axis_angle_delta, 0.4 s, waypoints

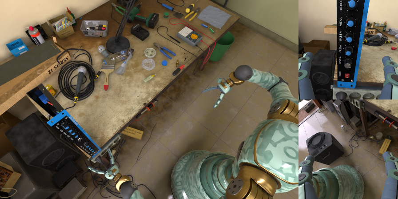R 319 -128 197, 29 74 -61, 79 -55 -28, 83, tips 0 -50 96, 0 49 97. L 525 367 124, 100 -5 0, -5 -100 0, 83, tips 0 50 96, 0 -49 97. Camera 303 356 892, 28 -38 -88, -77 -63 3

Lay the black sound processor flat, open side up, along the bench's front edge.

right position: 0.1 0.1 0.1; rotation: -0.45 -0.66 0.60 0.8; thumb: 0.0 0.2 0.0; index: 0.0 -0.3 0.0
left position: 0.4 -0.1 0.0; rotation: -0.04 0.09 0.99 0.5; thumb: 0.0 -0.2 0.0; index: 0.0 0.4 0.0
